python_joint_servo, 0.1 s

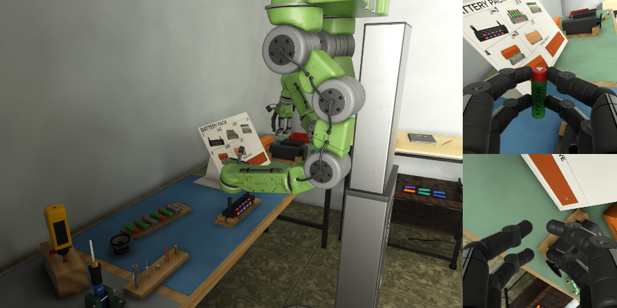R joints 41 -25 44 110 54 -140 54, 357 -434 216, 26 -22 -94, 72 -61 34, 14, tips 18 -15 147, 18 15 146, -18 15 147, -18 -15 146. L joints -5 -48 41 86 103 -69 -3, 365 -42 161, 41 -89 -20, -90 -36 -26, 11, tips 18 12 145, 18 -14 146, -18 -14 146, -18 12 145. Torso joints 785. Base. Camera -221 1023 599, 48 -82 -30, -87 -50 -2
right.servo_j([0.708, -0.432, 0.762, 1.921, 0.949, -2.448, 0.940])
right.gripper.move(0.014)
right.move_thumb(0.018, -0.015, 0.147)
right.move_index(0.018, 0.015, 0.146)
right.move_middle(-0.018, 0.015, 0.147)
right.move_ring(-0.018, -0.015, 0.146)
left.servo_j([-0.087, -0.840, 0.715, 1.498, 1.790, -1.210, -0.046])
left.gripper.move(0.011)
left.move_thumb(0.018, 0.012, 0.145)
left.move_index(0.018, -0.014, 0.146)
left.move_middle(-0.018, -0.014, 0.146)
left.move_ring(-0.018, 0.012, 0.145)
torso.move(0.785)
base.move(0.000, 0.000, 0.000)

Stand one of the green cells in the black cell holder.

right.gripper.move(0.015)
right.move_thumb(0.018, -0.015, 0.146)
right.move_index(0.018, 0.016, 0.147)
right.move_middle(-0.018, 0.015, 0.146)
left.servo_j([-0.205, -0.882, 0.576, 1.504, 2.062, -0.940, -0.275])
left.gripper.move(0.000)
left.move_thumb(0.018, -0.019, 0.125)
left.move_index(0.018, 0.031, 0.112)
left.move_middle(-0.018, 0.031, 0.112)
left.move_ring(-0.018, -0.031, 0.114)
